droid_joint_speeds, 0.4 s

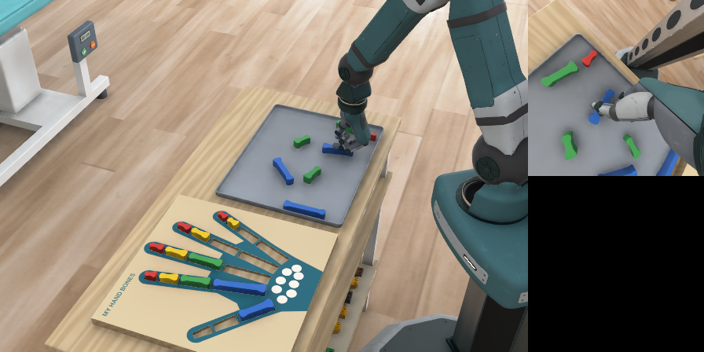R joints 64 22 127 31 153, 241 -373 38, 48 -37 -80, -64 48 -61, 0, tips 55 42 118, 21 45 120, 5 41 64. Torso joints 530. Base. Camera 727 819 1001, -19 -75 -64, -97 25 0

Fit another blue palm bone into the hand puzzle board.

[0.01, 0.03, -0.01, -0.02, 0.02, 1.00, 0.000, 0.000, 0.000, 0.000, 0.000, 0.000, 0.000, 0.000, 0.000, 0.000, 0.000, 0.000, 0.000]
